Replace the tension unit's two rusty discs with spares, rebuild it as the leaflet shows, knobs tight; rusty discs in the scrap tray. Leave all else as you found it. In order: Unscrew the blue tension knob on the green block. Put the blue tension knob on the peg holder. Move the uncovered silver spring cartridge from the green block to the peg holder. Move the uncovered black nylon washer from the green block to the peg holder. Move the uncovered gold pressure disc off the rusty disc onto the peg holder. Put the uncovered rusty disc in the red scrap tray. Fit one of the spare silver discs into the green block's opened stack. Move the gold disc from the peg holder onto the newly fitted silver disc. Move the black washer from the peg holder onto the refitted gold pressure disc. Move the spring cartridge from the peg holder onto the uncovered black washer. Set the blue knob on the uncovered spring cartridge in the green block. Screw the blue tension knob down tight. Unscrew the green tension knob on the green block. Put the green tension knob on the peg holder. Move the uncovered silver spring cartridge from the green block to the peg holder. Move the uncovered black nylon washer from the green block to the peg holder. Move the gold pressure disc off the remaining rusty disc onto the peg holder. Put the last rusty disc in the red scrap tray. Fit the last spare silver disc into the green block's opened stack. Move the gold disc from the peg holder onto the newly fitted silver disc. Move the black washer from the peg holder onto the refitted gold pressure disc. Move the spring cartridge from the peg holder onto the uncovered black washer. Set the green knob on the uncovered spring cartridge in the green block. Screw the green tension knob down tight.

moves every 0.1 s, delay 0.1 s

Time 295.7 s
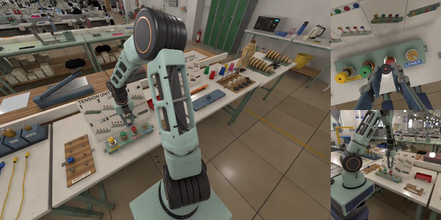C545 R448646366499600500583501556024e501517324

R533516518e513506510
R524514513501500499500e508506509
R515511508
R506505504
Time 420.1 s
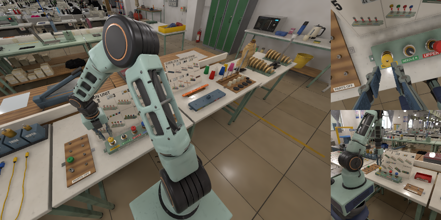C545 R411645336500600500583500556028e479521320

R457510465
R458511465
R457512464
R457514466
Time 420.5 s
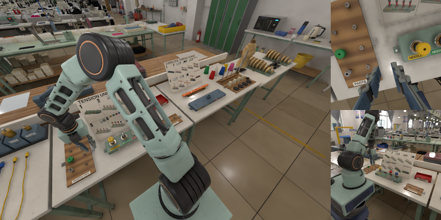C545 R393650321501600500583499556028e464528316

R458516467
R459518466e466526490
R463523470
R472531477
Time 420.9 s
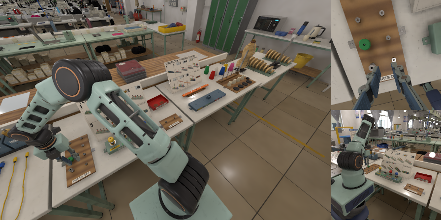C545 R375658306501600500583499556028e448540311

R482534486
R492526494
R499516500
hold
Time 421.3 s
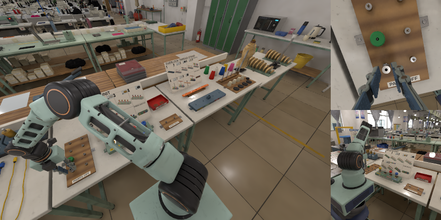C545 R370670303501600500583499556028e442548309

hold
R500500500
hold
R500500500499500500487
R500500500
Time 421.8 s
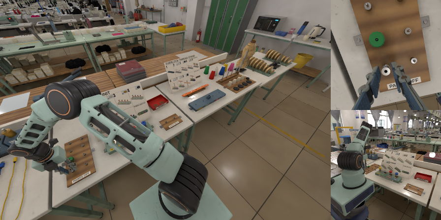C545 R371670303500600500583500556028e442548309

hold
hold
R500496500
R500486500
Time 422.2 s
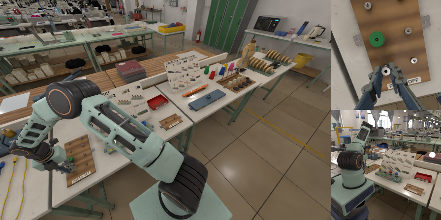C545 R371670303500600500583500556018e442548310

R504476503
R513471510
R522471518
R532475526
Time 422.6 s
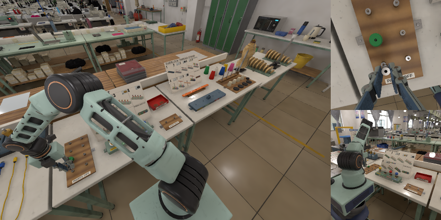C545 R373661305500600500583500556018e446542310

R538479531500500499500e534476515
R541482534e535478515
R541485534e534480512
R542487534e534481510
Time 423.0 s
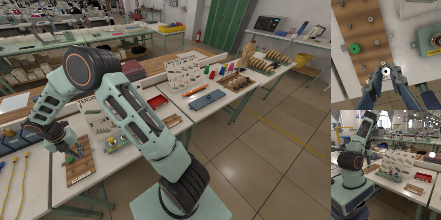C545 R391650319499600500583501556018e465528317

R542489534e533484508
R543490535e533485507
R543492535e532488507
R543496536e529491507
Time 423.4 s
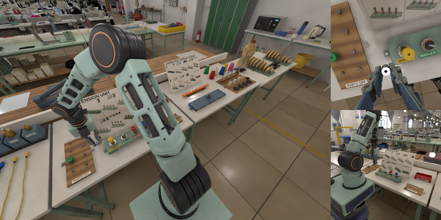C545 R410645335499600500583501556018e480521320

R542502535e525495508
R539510532e520499510
R532515527e514503511
R522514518e508504509
